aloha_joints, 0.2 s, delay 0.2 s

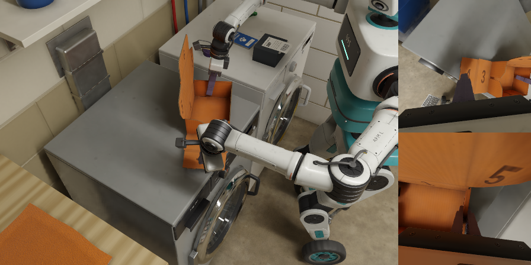R joints 94 25 -105 81 -90 68 -121, 568 -105 33, 17 8 -98, -3 -100 -8, 9. L joints 88 55 -90 81 -75 70 -140, 567 277 88, 17 -37 -91, 26 -88 41, 0. Torso joints 363. Base. Camera 513 921 962, 6 -65 -75, -100 -8 -1
[1.537, 0.964, -1.566, 1.408, -1.304, 1.225, -2.447, 0.00, 1.636, 0.434, -1.835, 1.413, -1.579, 1.184, -2.117, 0.07, 0.363, 0.000, 0.000, 0.000]

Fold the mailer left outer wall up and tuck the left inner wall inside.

[1.382, 0.944, -1.543, 1.161, -1.146, 1.183, -2.686, 0.00, 1.636, 0.435, -1.835, 1.415, -1.578, 1.183, -2.116, 0.00, 0.363, 0.000, 0.000, 0.000]
